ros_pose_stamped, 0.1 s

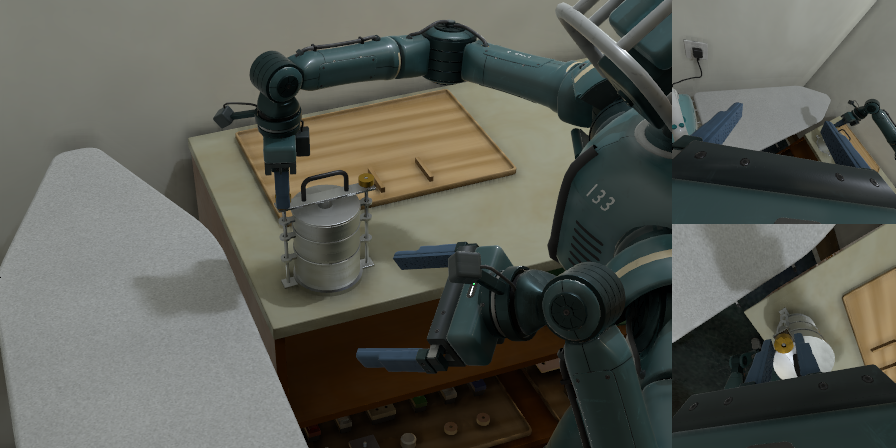R 550 -249 184, 1 0 -100, 12 -99 0, 29. L 362 312 450, 84 -37 -40, -27 -92 28, 110. Base. Camera 333 1161 1199, 8 -79 -60, -100 -8 -2
right_pose: {position: {x: 0.5502, y: -0.2488, z: 0.1843}, orientation: {x: 0.998, y: 0.062, z: 0.002, w: 0.000}}
right_gripper: {position: 0.0295}
left_pose: {position: {x: 0.3622, y: 0.3123, z: 0.4504}, orientation: {x: 0.834, y: -0.040, z: 0.515, w: 0.194}}
left_gripper: {position: 0.1100}
base: {forward: 0.0000, left: 0.0000, turn_left: 0.000}

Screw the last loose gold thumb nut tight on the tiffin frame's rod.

right_pose: {position: {x: 0.5502, y: -0.2489, z: 0.1845}, orientation: {x: 0.997, y: 0.082, z: 0.003, w: 0.000}}
right_gripper: {position: 0.0000}
